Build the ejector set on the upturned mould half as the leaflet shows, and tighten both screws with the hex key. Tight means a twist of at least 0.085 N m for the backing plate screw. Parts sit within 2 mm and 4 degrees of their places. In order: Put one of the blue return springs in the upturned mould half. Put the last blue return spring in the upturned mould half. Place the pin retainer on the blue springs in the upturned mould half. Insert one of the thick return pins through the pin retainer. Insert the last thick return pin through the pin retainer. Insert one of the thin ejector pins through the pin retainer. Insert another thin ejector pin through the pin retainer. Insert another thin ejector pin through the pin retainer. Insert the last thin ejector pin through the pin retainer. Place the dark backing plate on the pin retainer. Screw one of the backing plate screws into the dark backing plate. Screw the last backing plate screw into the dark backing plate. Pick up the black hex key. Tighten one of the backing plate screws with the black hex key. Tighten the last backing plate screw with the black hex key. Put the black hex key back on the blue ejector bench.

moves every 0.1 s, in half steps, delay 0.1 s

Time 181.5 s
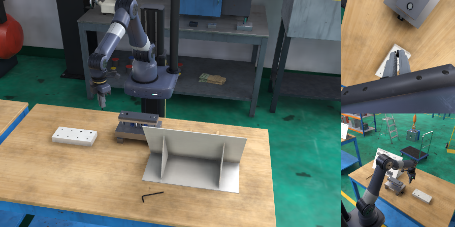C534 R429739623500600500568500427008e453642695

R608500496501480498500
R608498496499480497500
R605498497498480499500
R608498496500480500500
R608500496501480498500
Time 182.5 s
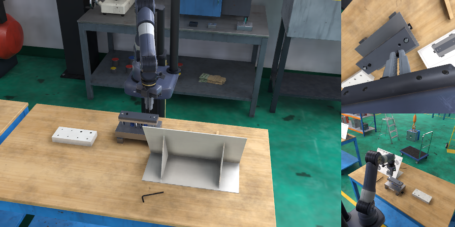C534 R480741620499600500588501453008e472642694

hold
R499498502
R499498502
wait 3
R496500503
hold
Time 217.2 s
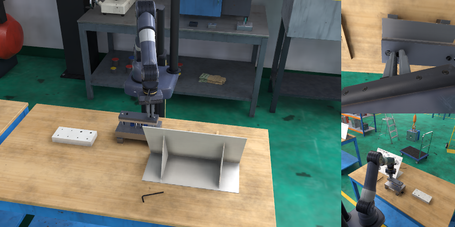C534 R480751620500600500400500501008e472645690

R501498503500614500500
R501498503500618500500
R501498503498614499500
R499498502498616499500
R499498502500614500500
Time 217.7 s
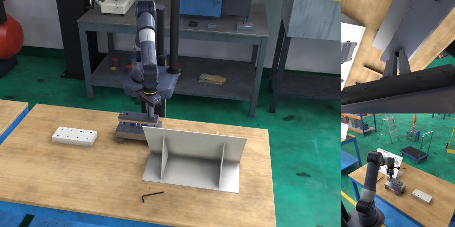C534 R480751621500600500455500589008e472645690

R499498502502616501500
R499498502500618500500
R499498502499616502500
R499498502499608502500
R499498502500568500500
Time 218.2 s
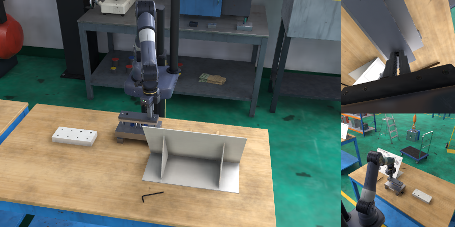C534 R480751620500600500557500582008e472645690

hold
hold
hold
R499498502500500500514
R499498502500500500508
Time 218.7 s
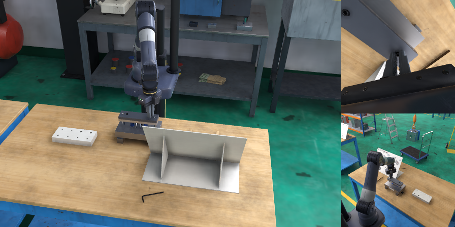C534 R480751620500600500565500576009e472645690

hold
hold
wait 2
R498480503
R495462504500496500500
R485460514500476500500
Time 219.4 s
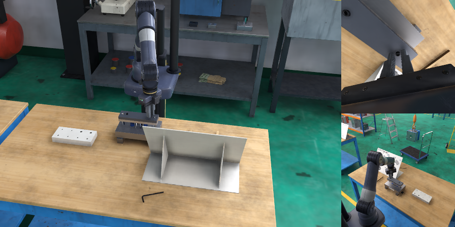C534 R480750621500600500565500576016e472644690

R473468524500452500504
R462480534498434499500
R456492542500420500500
R452498544500414500500
R452498544501414498500
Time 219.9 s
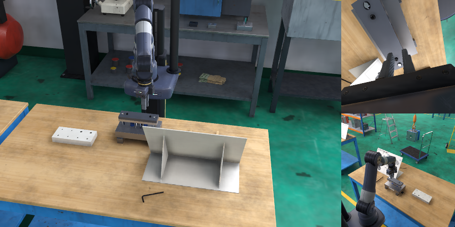C534 R473743628500600500522500597020e469639699

R452496544500414500500
R452498544500414500500
R452498544500412500500
R453496542500414500500
R452496544500414500500
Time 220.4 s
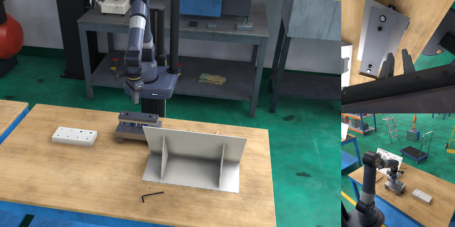C534 R458742640501600500437501577020e463634710

R454498541500418500500
R462498534500434500500
R476498523502454501500
R487498511501474503500
R495500504
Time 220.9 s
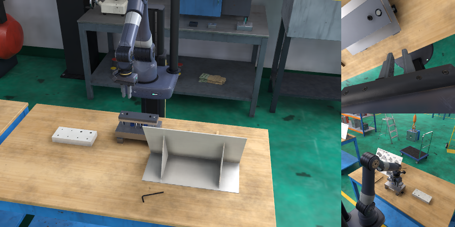C534 R449742649500600500404500528020e462633715

R499500502500500500500
hold
hold
B499502499
B497506497
B495510494
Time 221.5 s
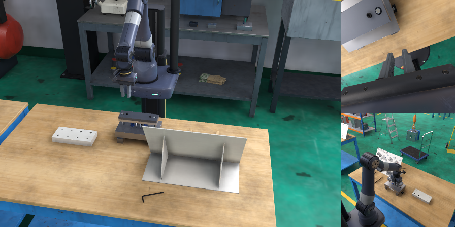C534 R449742649500600500404500527020e462633716

B493514491
B492519489
B490523487
B488526484
B486530481
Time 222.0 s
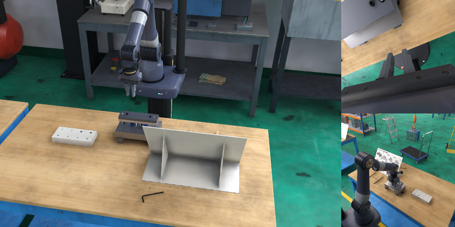C534 R456742653500600500405500532020e473633719

B485534480
B483538478
B482541476
B480545473
B479547472
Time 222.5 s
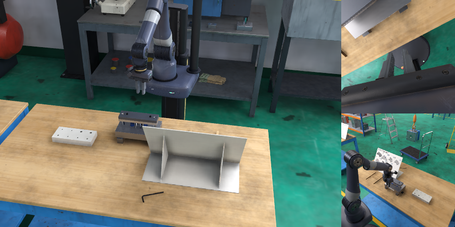C534 R470742660500600500408500540020e492633724

B478550470
B477553468
B476556467
B475558466
B473561464
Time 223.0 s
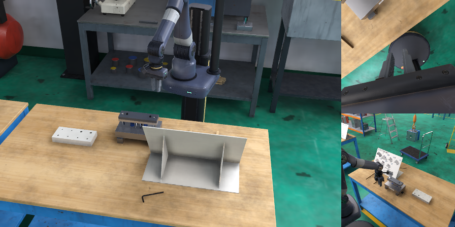C534 R490742667500600500414500551020e521633727

B473561464
B472565461
B472566461
B472567461
B471568460
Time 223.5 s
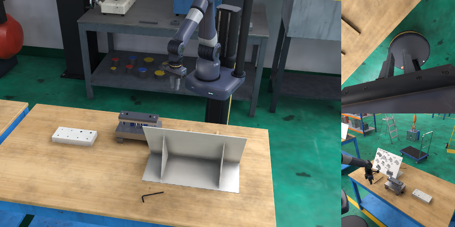C534 R515742672500600500423500563020e554633727

B471566460
B470569459
B471568460
B471569459
B472567460
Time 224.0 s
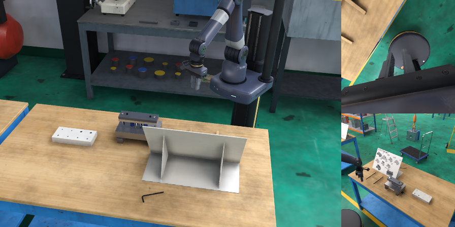C534 R542742673500600500433500574020e589633722

B471567460
B472564463
B473564463
B473563462
B474559464
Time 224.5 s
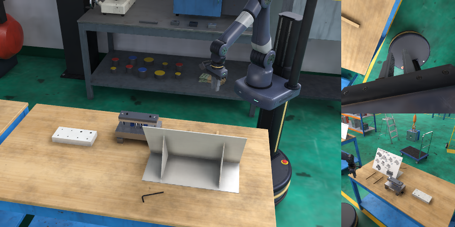C534 R568742670500600500445500583020e621633711

B475559465
B476557467
B477553469
B477550470
B479547472
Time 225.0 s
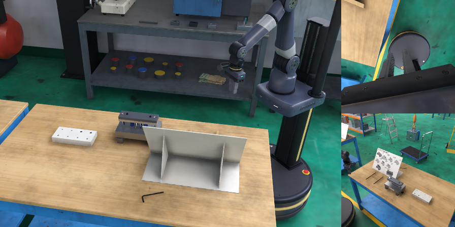C534 R589742664500600500456500590020e647633699

B480546473
B482542475
B483538477
B485534480
B486531481
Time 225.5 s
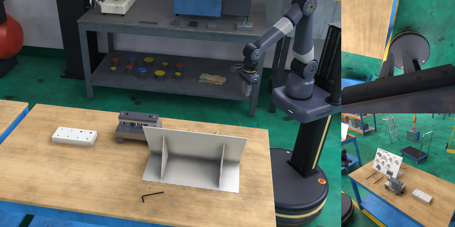C534 R604742659500600500464500593020e665633688

B488526484
B489523486
B491518489
B493514492
B495511494
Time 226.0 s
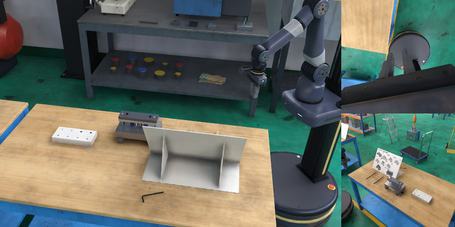C534 R612742655500600500469500595020e674633681

B498507496
hold
B500502499
B500505497
B500509496
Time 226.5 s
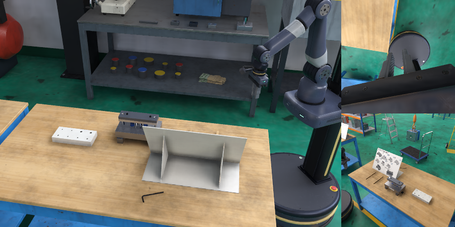C534 R613742655500600500470500595020e675633679

B500513494
B500517492
B500521490
B501524489
B501527487
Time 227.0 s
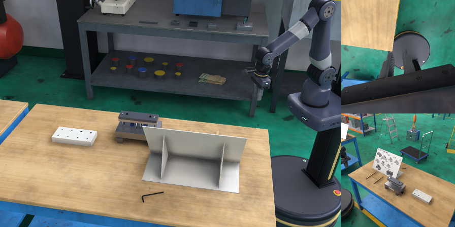C534 R615742648500600500473500596020e679633671

B501531486
B501534484
B501538482
B501541481
B501545479
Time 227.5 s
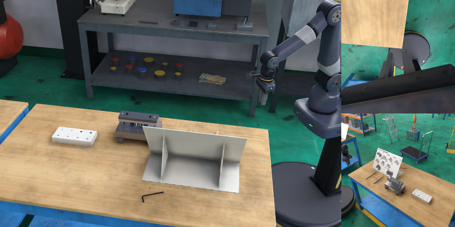C534 R619742638500600500479500598020e683633659

B501548478
B502550477
B502553475
B502555474
B502558473
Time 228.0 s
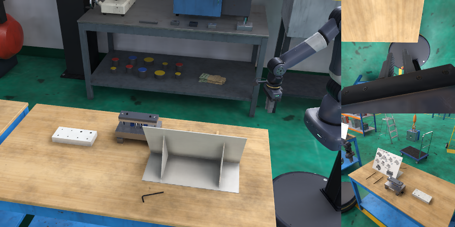C534 R623742621500600500487500599020e688633637

B502561472
B502562471
B503564469
B503566469
B503569468
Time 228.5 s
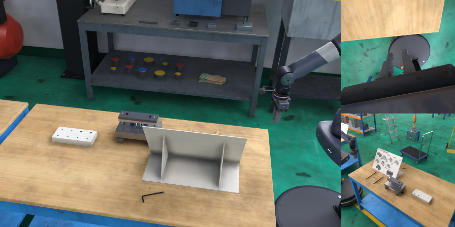C534 R626742597500600500500500600020e694633602

B503570467
B503571467
B503571467
B503574465
B503574465
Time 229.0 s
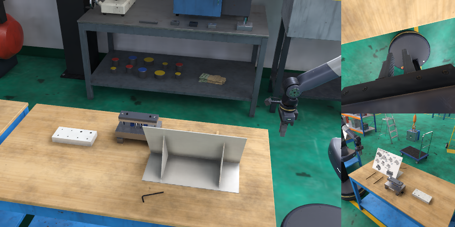C534 R627742571500600500513500599020e694633567

B503574466
B503575465
B503574465
B503574465
B503575465
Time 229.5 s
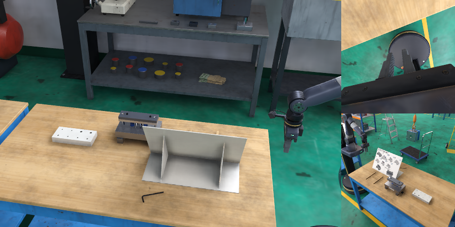C534 R623742544500600500526500597020e690633532

B504575465
B504574465
B503573466
B502571467
B503573466
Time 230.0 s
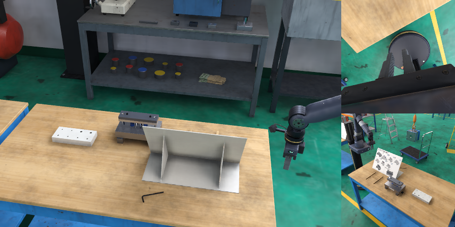C534 R617742518500600500539500592020e681633497

B503569467
B503569467
B503569468
B503565470
B502564470
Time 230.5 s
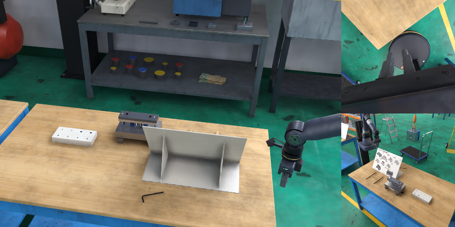C534 R607742495500600500550500587020e668633466

B502560472
B502558473
B502556474
B502555474
B502552475
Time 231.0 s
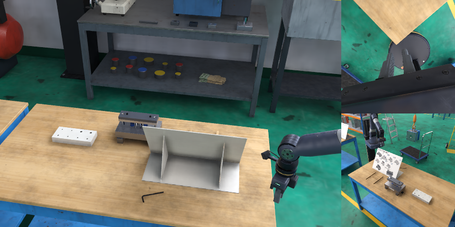C534 R597742477500600500559500581020e655633442

B502548477
B501546479
B501544480
B501540481
B501536483
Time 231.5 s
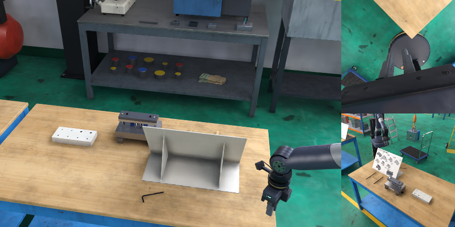C534 R588742463500600500565500576020e643633424

B501534484
B501530486
B501527487
B500523489
B500520491
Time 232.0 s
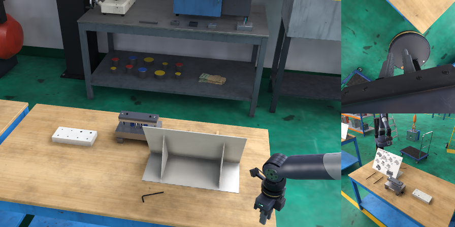C534 R582742455500600500569500572020e634633413

B500516493
R502500501 B500512494
B500509496
B500505498
hold
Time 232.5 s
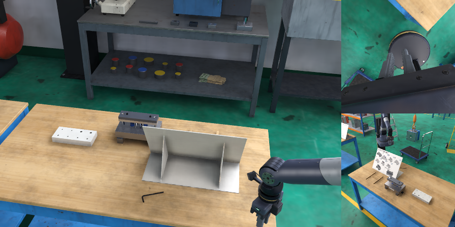C534 R579742452500600500570500571020e631633408

hold
hold
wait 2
B502503498
B504507496
B506510494
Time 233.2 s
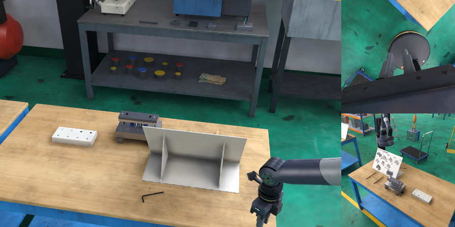C534 R579742452500600500571500571020e629633408

B508513492
B511517489
B513521487
B516525485
B518528483
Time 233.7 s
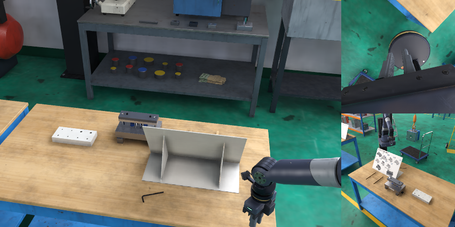C534 R571742452500600500573500568020e619633406

B520532481
B521534479
B523537477
B526541475
B528543474
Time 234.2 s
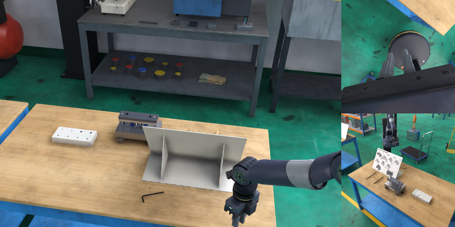C534 R556742453500600500579500562020e599633403

B530545472
B531548470
B532550469
B534553467
B535554467
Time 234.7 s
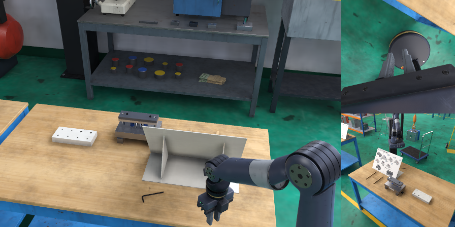C534 R534742456500600500585500552020e571633401

B536555466
B537556465
B539559463
B539560463
B539560463
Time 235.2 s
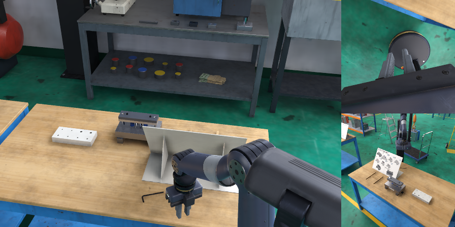C534 R512742462500600500591500542020e544633403

B540560462
B541562461
B541562462
B541562462
B541563461
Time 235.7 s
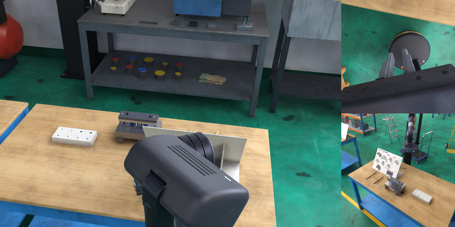C534 R483742474500600500596500526020e503633412

B541562461
B540561462
B540561462
B539560463
B538558464
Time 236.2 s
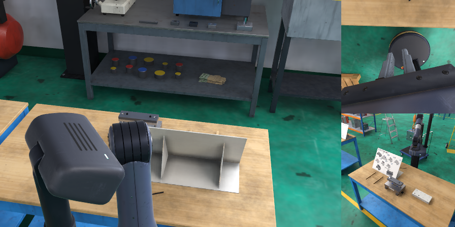C534 R459742489500600500599500512020e469633424

B537557465
B536555466
B535553467
B534551468
B532549470
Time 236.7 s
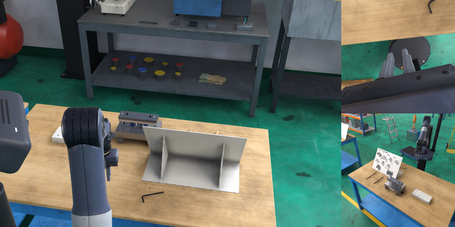C534 R440742506500600500600500499020e441633440

B530546471
B529545472
B526542475
B525539476
B523535478
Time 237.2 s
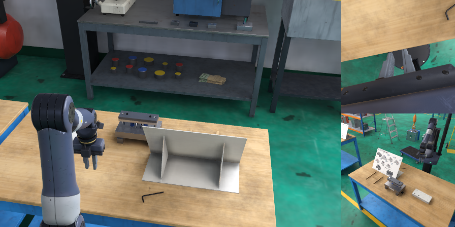C534 R425742521500600500599500488020e421633455

B521533479
B519531481
B516526484
B514523486
B512519488
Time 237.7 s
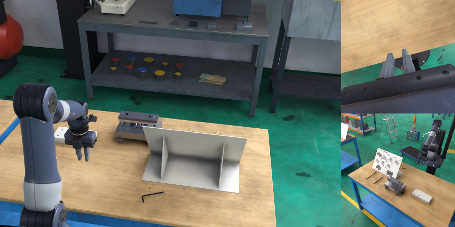C534 R417742532500600500598500481020e409633465

B511517490
B508513492
B505509495
B503505497
hold
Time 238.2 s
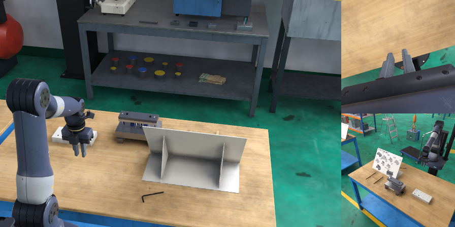C534 R414742536500600500598500478020e404633470

hold
hold
hold
R516506495500506500500
R536514493500514500500
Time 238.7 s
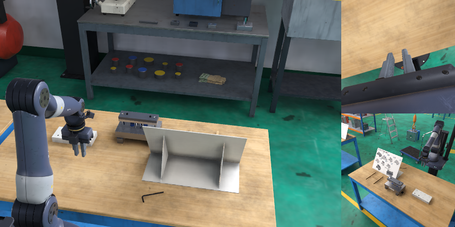C534 R414742537500600500597500477020e404633470

R558524491500524500500
R573532488500532500500
R584538485500536500500
R588538486500536500500
R588538486501536498500
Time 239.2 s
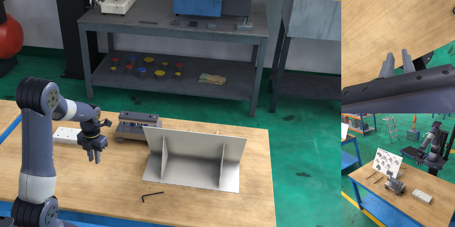C534 R433751534499600500588501452020e413636476

R588538486501536498500
R588538486499536497500
R588538486499538497500
R591540485501538498500
R588540486500536500500
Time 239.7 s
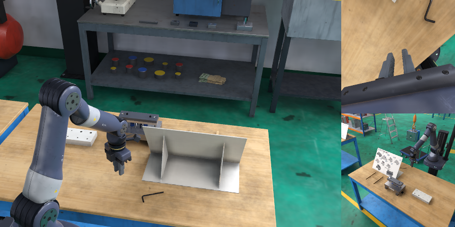C534 R457762530500600500565500424020e427642483

R591540485500538500500
R588538486501536498500
R584536485499534497500
R576534488499532497500
R558526491501524498500
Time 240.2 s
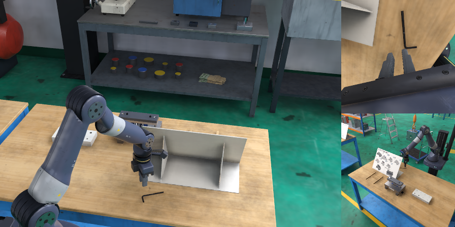C534 R480771526500600500539500408020e441650486

R539516492500516500500
R518506496500508500500
hold
hold
hold
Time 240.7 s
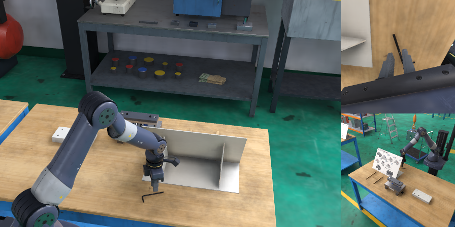C534 R489776525500600500526500403020e447654487

hold
hold
R496498500
hold
hold
hold
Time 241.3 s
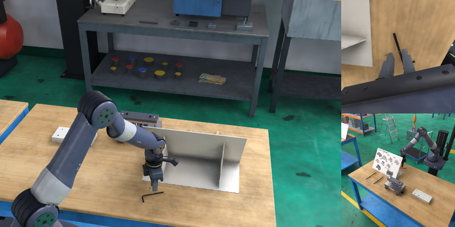C534 R488775525500600500526500404020e447654487

R501518498500502500500
R504534497
R503534499
R501526498
R500520500
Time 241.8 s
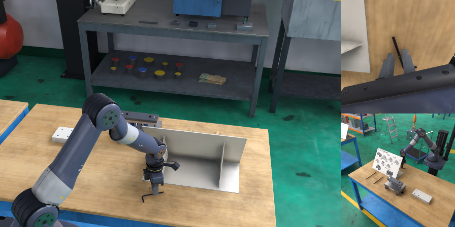C534 R489782525500600500525500403020e450658489

R500516500
R498510499
hold
R499502497
hold
R499502497500500500480
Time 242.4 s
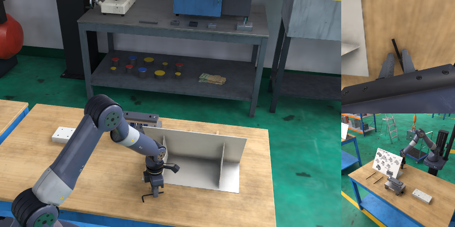C534 R489784525500600500525500403020e451659490

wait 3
R498502499
hold
hold
R496488503
R493474508504502497500
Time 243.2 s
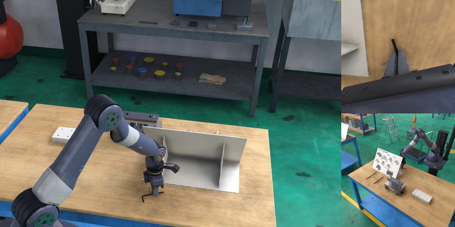C534 R489784525500600500525500403005e450659490

R482466529514506492500
R468466553523510488500
R458466575532512484500
R451462587540516481500
R447460590542518482500
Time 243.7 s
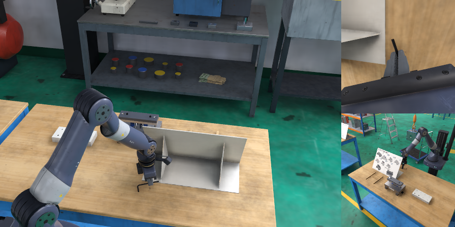C534 R481776539512597520518517403005e439651489

R445460589543516485500
R444458590545516486500
R448456592545516486500
R458456591545516489500
R467454591547520490500
